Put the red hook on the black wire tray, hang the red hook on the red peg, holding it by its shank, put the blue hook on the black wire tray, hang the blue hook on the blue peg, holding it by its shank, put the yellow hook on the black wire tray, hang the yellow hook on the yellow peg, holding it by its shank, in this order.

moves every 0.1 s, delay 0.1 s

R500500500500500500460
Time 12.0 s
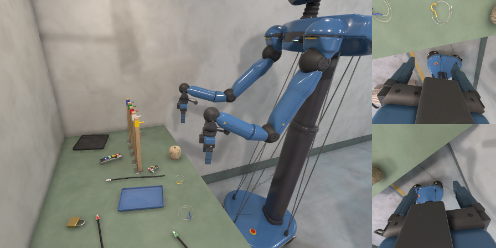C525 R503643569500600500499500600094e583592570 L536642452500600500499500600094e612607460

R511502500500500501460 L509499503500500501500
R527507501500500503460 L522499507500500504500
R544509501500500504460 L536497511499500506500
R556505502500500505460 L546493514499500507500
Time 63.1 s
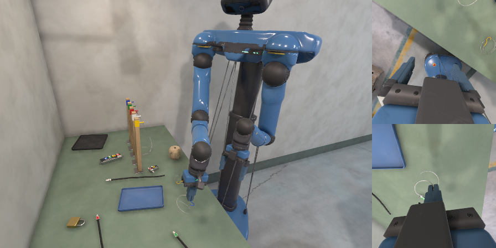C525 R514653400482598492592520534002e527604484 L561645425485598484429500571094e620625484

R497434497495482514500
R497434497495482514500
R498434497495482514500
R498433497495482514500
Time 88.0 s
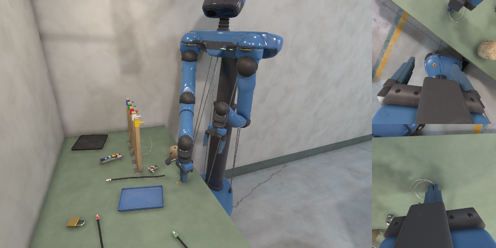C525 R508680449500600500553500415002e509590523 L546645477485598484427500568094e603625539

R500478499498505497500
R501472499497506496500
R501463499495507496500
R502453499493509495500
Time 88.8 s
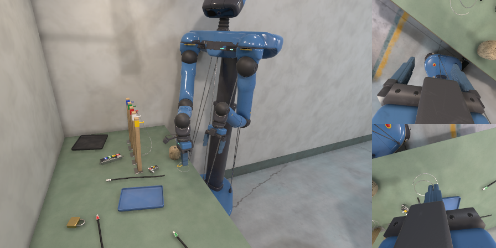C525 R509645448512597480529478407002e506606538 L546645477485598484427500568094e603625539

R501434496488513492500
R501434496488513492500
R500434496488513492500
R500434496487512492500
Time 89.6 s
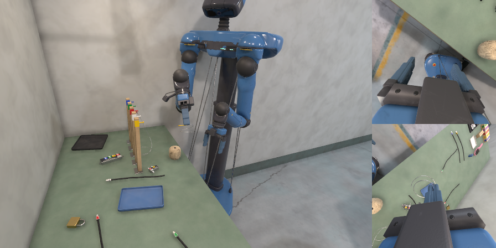C525 R507588446516578439485441421002e503602534 L546645477485598484427500568094e603625539

R468448516488513493500
R459457521489514493500
R452469525490514493500
R447480528491514493500
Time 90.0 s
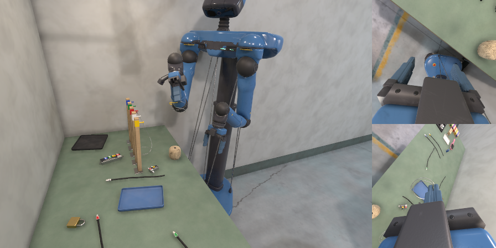C525 R494568453510565425466431436002e496601533 L546645477485598484427500568094e603625539

R445488530493514494500
R444494532495515494500
R444498532496515494500
R443499532497515494500
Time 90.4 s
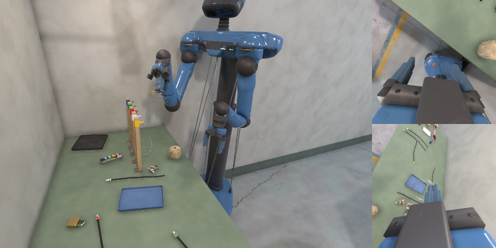C525 R468562469496555417445429456002e481605544 L546645477485598484427500568094e603625539

R443500532498515494500
R444500533498515494500
R443500533499515494500
R443500533499515494500
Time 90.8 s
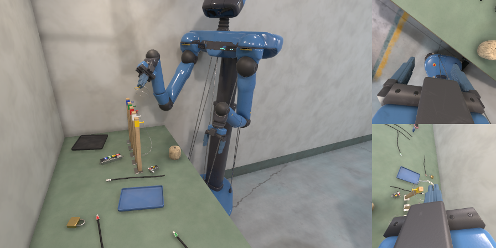C525 R443562484482553417431433473002e470606554 L546645477485598484427500568094e603625539

R444500533499515493500
R444500533500515493500
R444500534501515494500
R444500534501516494500
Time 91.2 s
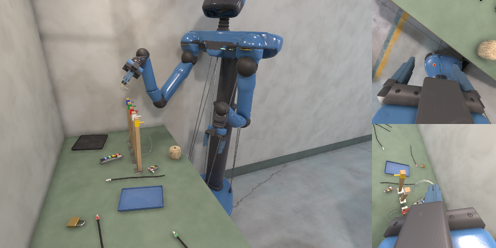C525 R419562499470554422420441490002e459604563 L546645477485598484427500568094e603625539

R444501534501516493500
R444501534501515493500
R444501535501515492500
R445502535501515492500
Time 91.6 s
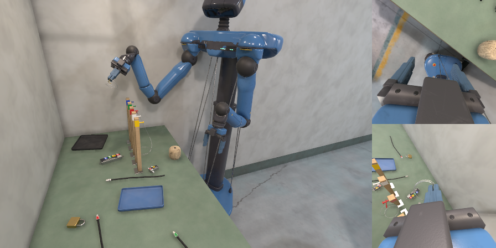C525 R397562513460559429414449506002e451600569 L546645477485598484427500568094e603625539

R446506534501515492500
R446512533502514493500
R450522531502514492500
R454533529502514492500
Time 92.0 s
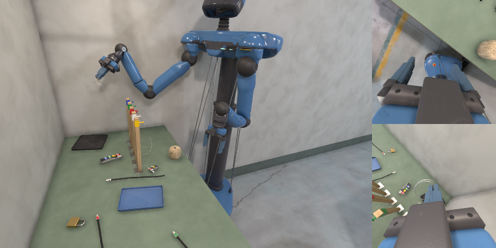C525 R373566529454565440412460525002e442594577 L546645477485598484427500568094e603625539

R462544524502513492500
R472553518502513491500
R481559512502512491500
R490562507501509491500
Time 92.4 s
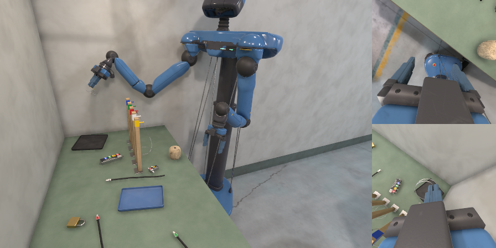C525 R356587541453574452414473544002e443597582 L546645477485598484427500568094e603625539

R497565504501508490500
R500565502501507490500
R502564500501506491500
R502565500501505491500
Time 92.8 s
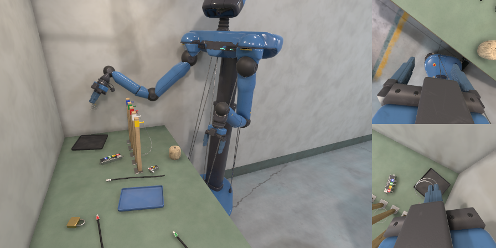C525 R354612543458580457416484552002e447602583 L546645477485598484427500568094e603625539

R502565500501505491500
R502563500501504492500
R502561500500504493500
R502558500500503494500
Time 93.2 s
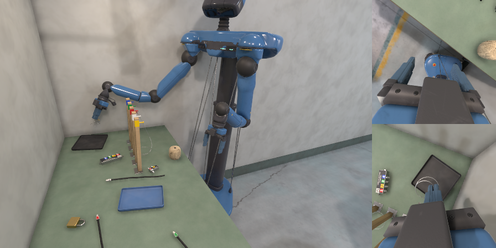C525 R354644543468586461419496559002e451604584 L546645477485598484427500568094e603625539

R502550500500502496500
R501539500
R500525500
R500510500
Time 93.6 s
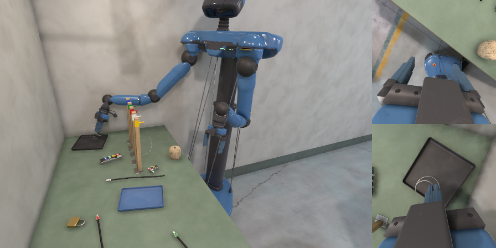C525 R355664543471588462421501561002e449603583 L546645477485598484427500568094e603625539

hold
hold
hold
hold
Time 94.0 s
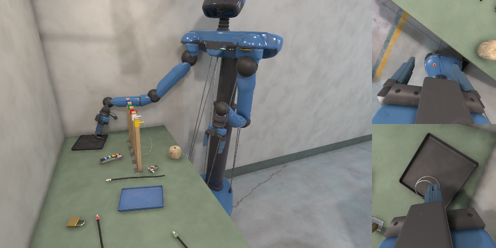C525 R355666543471588462421500561002e449603583 L546645477485598484427500568094e603625539

R498508499
R496515498
R496516498
R497514499
